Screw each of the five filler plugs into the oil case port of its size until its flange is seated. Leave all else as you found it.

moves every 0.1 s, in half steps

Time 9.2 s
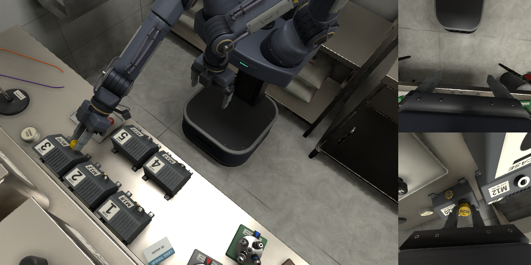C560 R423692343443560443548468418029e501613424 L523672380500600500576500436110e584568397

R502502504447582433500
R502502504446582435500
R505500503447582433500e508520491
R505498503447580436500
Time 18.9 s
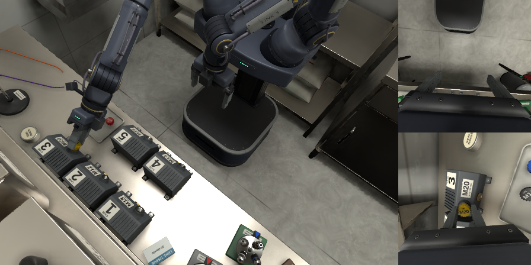C560 R423693343455571446526569568029e478612437 L523672380500600500576500436110e584567397

hold
R502500504500500500500
hold
R502500504489516487500
R502500504468550460500
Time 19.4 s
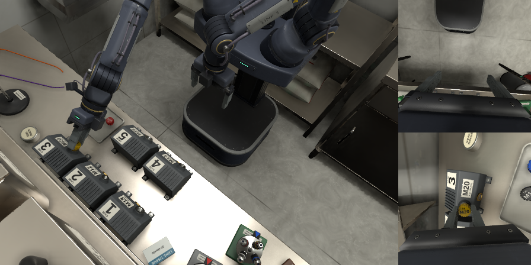C560 R423693343455571446531569565029e478612437 L523672380500600500576500436110e584567397

R502500504451576441500
R502500504446586435500
R502500504447586433500
R502500504445588432500
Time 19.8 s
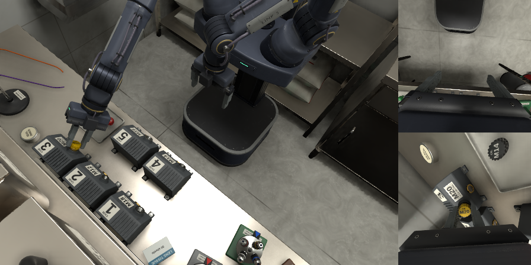C560 R423693343455571445583556504029e482611434 L523672380500600500576500436110e584567397

R502500504447586433500
R502500504447586433500
R502500504446588431500
R501500503447586433500
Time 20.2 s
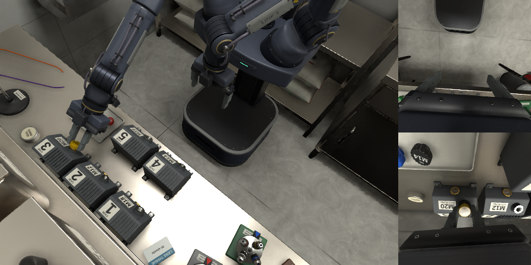C560 R423693343455570445577501437029e487611431 L523672380500600500576500436110e584567397

R501500503447586433500
R501500503445588432500
R500500504447584433500
R500500504445586432500
